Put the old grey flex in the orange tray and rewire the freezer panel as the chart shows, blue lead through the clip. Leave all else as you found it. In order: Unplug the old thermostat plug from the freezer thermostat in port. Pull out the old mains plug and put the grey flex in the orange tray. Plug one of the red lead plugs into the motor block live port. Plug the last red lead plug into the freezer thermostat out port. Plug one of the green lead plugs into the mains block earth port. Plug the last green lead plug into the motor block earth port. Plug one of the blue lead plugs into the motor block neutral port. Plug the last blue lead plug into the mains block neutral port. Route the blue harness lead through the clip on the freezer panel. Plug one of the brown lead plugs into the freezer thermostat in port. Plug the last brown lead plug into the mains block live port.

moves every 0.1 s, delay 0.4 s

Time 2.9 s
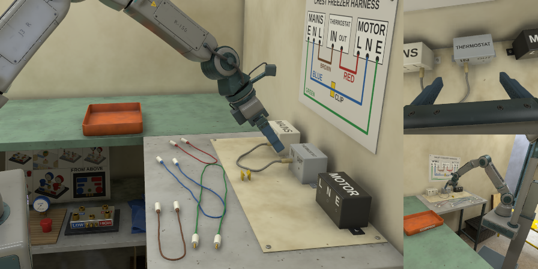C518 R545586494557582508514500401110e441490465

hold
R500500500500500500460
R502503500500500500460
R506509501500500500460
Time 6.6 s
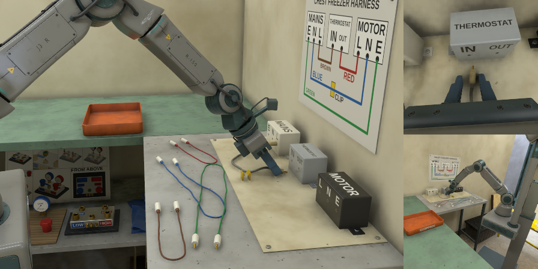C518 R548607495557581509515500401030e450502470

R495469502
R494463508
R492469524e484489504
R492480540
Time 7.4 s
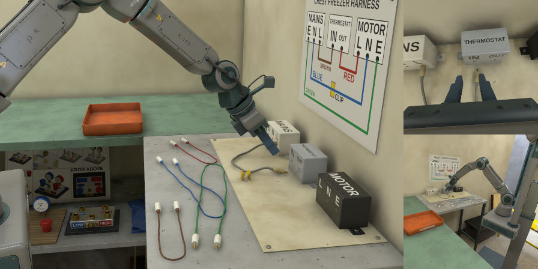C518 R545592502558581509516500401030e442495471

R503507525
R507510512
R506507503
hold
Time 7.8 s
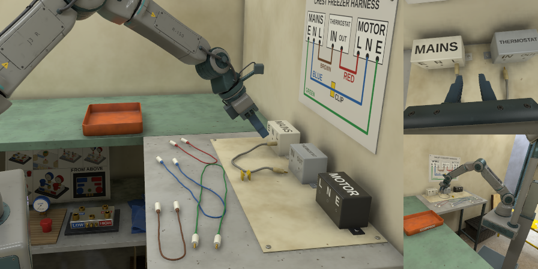C518 R542590521558581508515500401030e438502481

hold
hold
R504505500
R507511500
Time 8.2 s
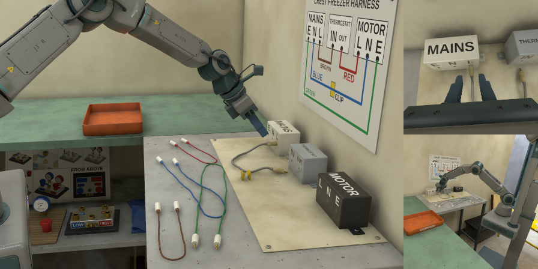C518 R544593526558581508515500401030e440506483

R510515501
R511515501
R510514501
R508512500
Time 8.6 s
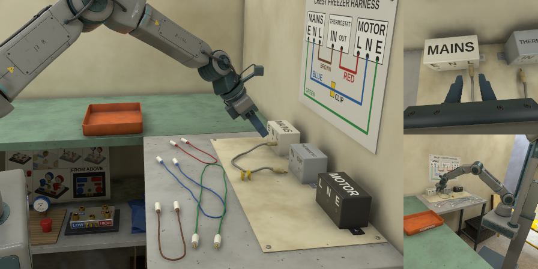C518 R544593526558581508515500401030e441506483

R505507501
hold
R500500500
R499500500500499500470
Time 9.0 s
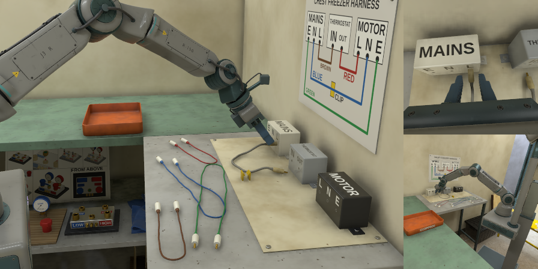C518 R549600527558581508515500401030e446513485

hold
hold
hold
hold
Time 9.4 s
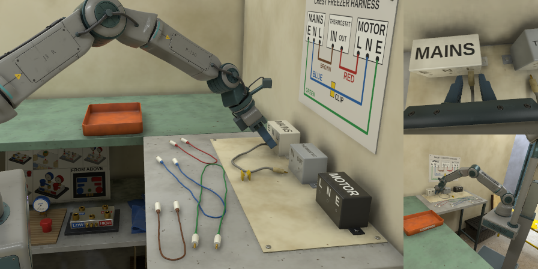C518 R549601527558581508515500401030e446513485

hold
R499500500
R494500499
R488499498
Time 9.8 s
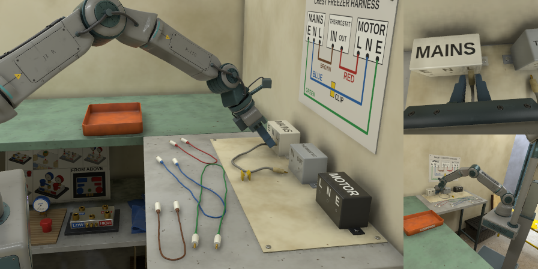C518 R549601527558581509516500401011e446513484

R481497497
R478491497500499501500
R483476497500495500500
R488461498500491500500
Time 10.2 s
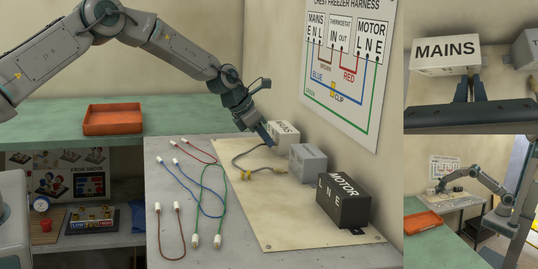C518 R548601527559581509516500401010e445512485

R490449498500489501500
R491445498500488501500
R491444498500487501500
R490444499500487500500
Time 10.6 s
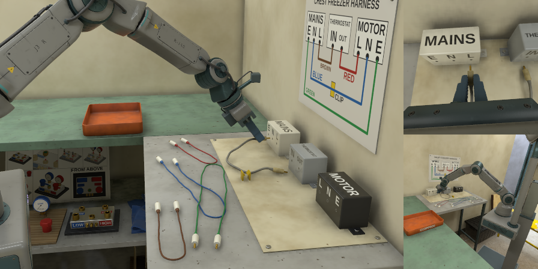C518 R541592526558581513522500403010e439502480

R486445502500486500500
R481448506500485501500
R472455513500484501500
R463464521500484500500
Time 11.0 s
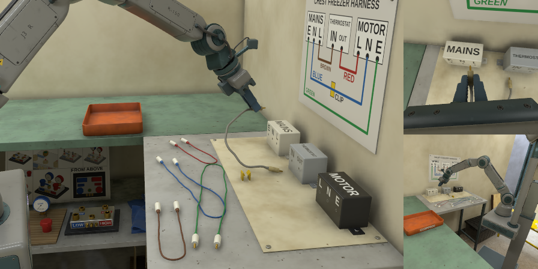C518 R537569525554581523539500408010e437488466

R456477528499484500500
R453487532499485500500
R452495533500486501500
R451498534500487501500
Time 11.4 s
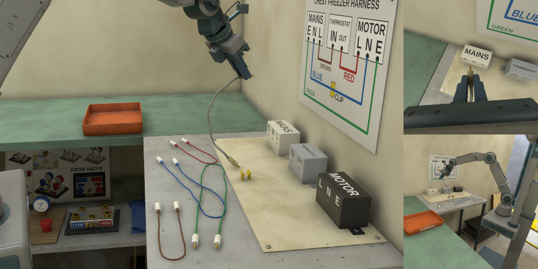C518 R526550530547581535559500419010e432480456

R451498533500487500500
R451499534500486500500
R451499534500486500500
R451499534500487501500
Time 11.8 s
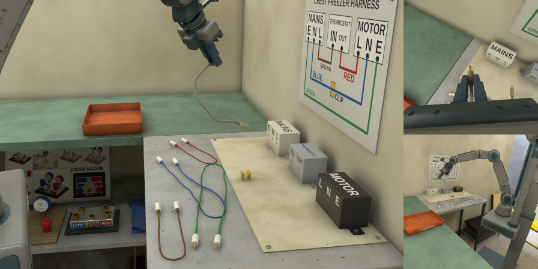C518 R506546543539581543574500433010e425476455

R451499534500487501500
R451498533500487500500
R451498533500486500500
R451498534500486500500
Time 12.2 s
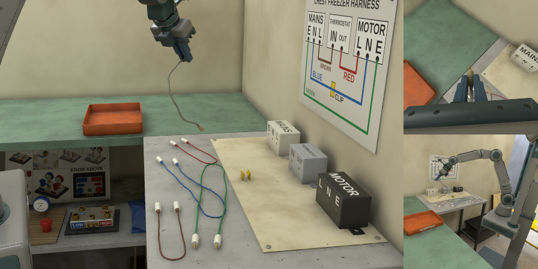C518 R485546557530581550586500448010e420475456

R452499534500487501500
R451499534500487500500
R451499534500487500500
R451498533500486500500
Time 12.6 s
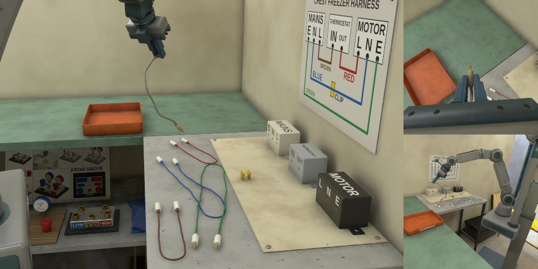C518 R464545570520581555594500466010e418476460

R451499533500486500500
R452498533500487500500
R451499534500487500500
R452498534500487500500
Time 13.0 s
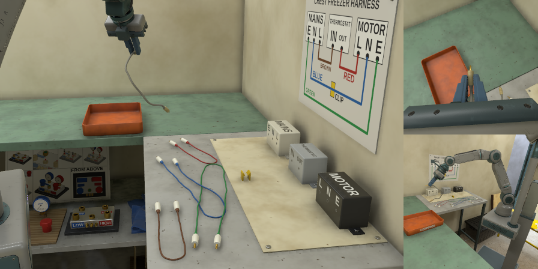C518 R444545583509582557599500484010e416479467

R453499532500487500500
R457499528501488500500
R466499522501491501500
R477498516500494500500
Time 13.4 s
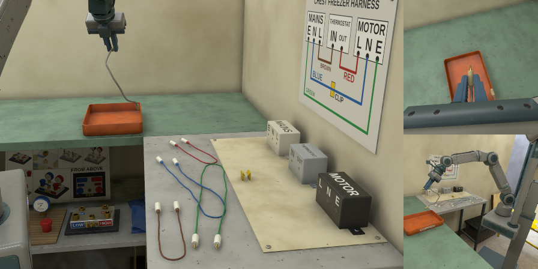C518 R424544597499582557600500503010e414484476

R489499508500497500500
hold
hold
hold
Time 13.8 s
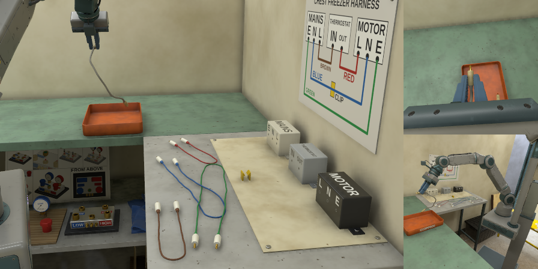C518 R409544606491582557599500516010e411491485

hold
hold
R500499500
hold
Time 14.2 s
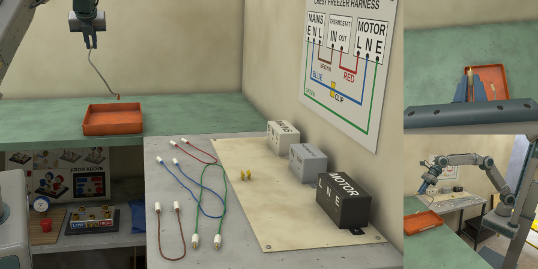C518 R408544607490582557599500517010e411491486

hold
hold
hold
hold
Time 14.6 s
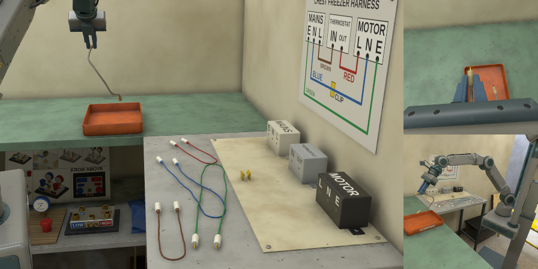C518 R408543607490582557599500517010e411491486

hold
hold
hold
hold
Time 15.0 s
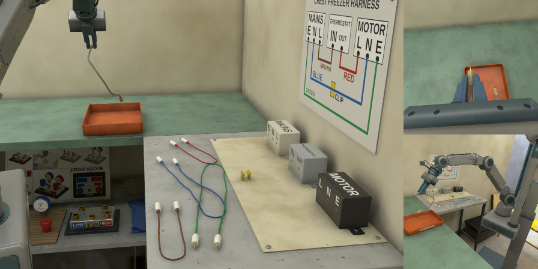C518 R408544607490582557599500517010e411491486

hold
hold
hold
hold
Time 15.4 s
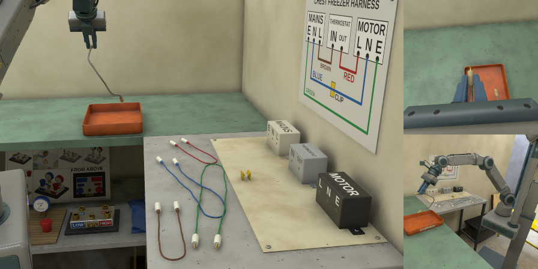C518 R408544607490582557599500517010e411491486

hold
R500509500
R500519500
R500532501
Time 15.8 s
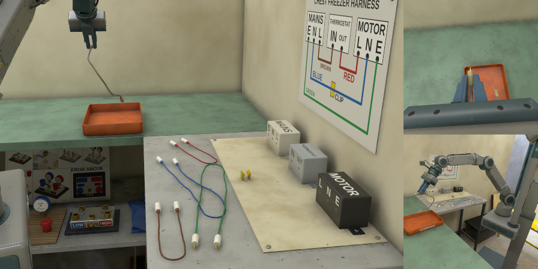C518 R408544607490582557599500517010e411491486

R500541501
R500549501
R500551501
R500552500
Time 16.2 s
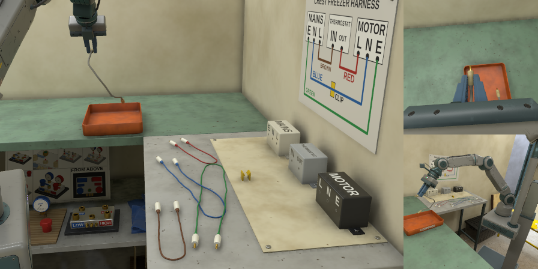C518 R408551607490582557599500517010e412492486

R500552500
R500552501
R500551501500499500500
R499548501
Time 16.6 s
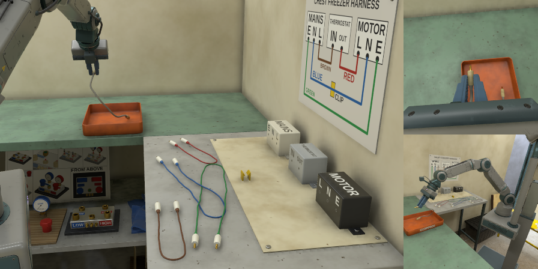C518 R408571608490582557599500517010e414497490

R500543500
R500534500
R500525500
R500517500
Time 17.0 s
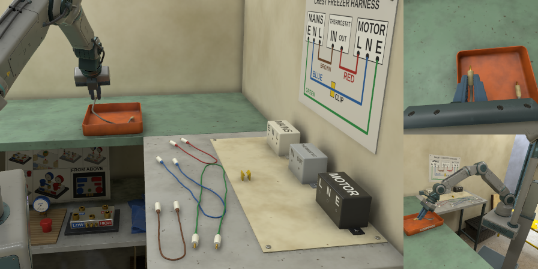C518 R408592608490582557598500518010e416505496

R500514499
R500508499
hold
hold
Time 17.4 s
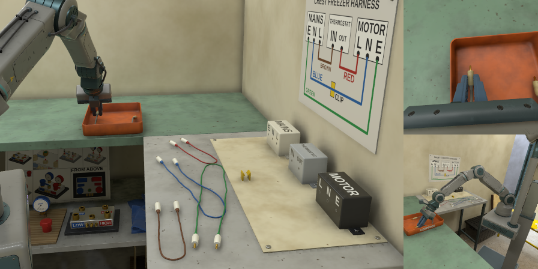C518 R408604608490582557598500518010e416510500

R500500500500500500520
hold
hold
hold
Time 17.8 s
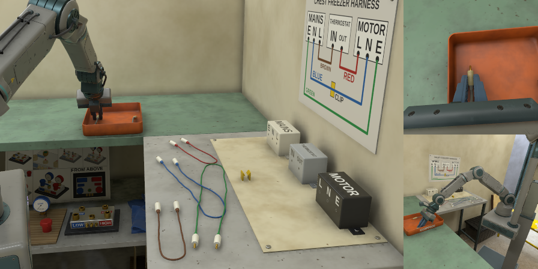C518 R408606608490582557598500518010e416511500

hold
R500492500
R500481500
R500465500500498500500
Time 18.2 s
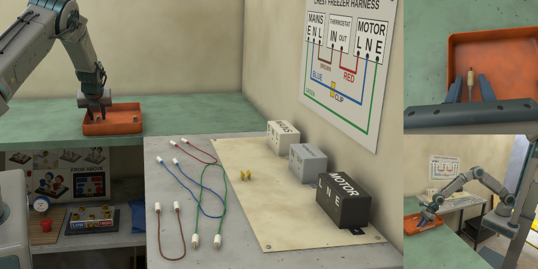C518 R408606608490582557598500518030e417511500

R502454499500496500500
R514458489500495500500
R528470478500494500500
R540486469499494500500
R545496466499494500500
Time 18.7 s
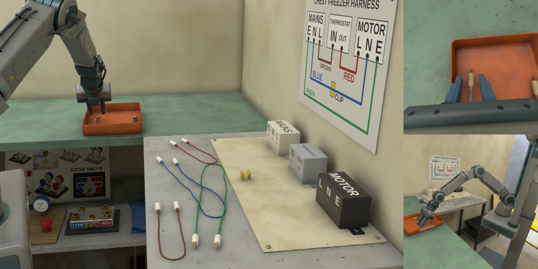C518 R408596608489582557598500520030e417506496

R545503465499494500500
R546503465500494500500
R545503464500494501500
R545503464499494501500
